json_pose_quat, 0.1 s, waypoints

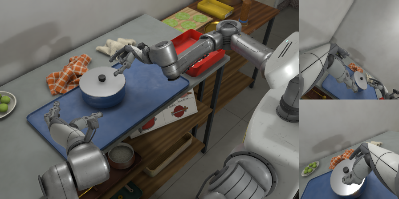R 716 -65 165, 52 61 -60, 77 -64 0, 44, tips 12 10 134, 16 94 135, 6 47 79, -11 44 70. L 536 295 326, 38 -87 -30, -91 -41 1, 104, tips 9 10 133, 25 -112 135, 6 -113 135, -11 -113 131. Base. Camera 27 688 966, 41 -59 -70, -82 -57 1
{"right": {"position": [0.716, -0.065, 0.165], "rotation": [0.188, -0.810, -0.378, -0.407], "gripper": 0.044, "thumb": [0.012, 0.010, 0.134], "index": [0.016, 0.094, 0.135], "middle": [0.006, 0.047, 0.079], "ring": [-0.011, 0.044, 0.070]}, "left": {"position": [0.536, 0.295, 0.326], "rotation": [0.328, 0.678, -0.435, 0.494], "gripper": 0.104, "thumb": [0.009, 0.010, 0.133], "index": [0.025, -0.112, 0.135], "middle": [0.006, -0.113, 0.135], "ring": [-0.011, -0.113, 0.131]}, "base": [0.000, 0.000, 0.000]}

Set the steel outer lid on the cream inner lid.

{"right": {"position": [0.669, -0.080, 0.188], "rotation": [0.186, -0.812, -0.375, -0.406], "gripper": 0.058, "thumb": [0.010, 0.001, 0.134], "index": [0.016, 0.101, 0.135], "ring": [-0.011, 0.044, 0.071]}, "left": {"position": [0.536, 0.295, 0.325], "rotation": [0.327, 0.678, -0.435, 0.494]}}
